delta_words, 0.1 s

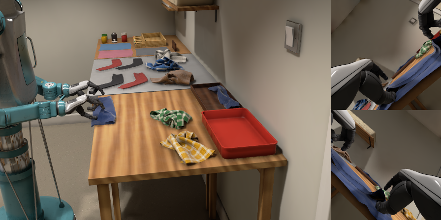R -303 570 1449, 75 64 19, 62 -77 16, 24, tips 15 20 124, 15 74 125, 7 43 74. L -334 570 1640, 76 64 12, -63 77 -10, 24, tips 15 -19 124, 15 -74 125, 6 -43 74. Base. Camera 603, -1 37 93, 100 3 0

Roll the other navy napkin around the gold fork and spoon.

R down 2 away 1 tipaway 0 open 8t500492500i500500500m500500500 L left 1 down 4 tipaway 0 open 12t499512500i500500500m500500500 B500500500
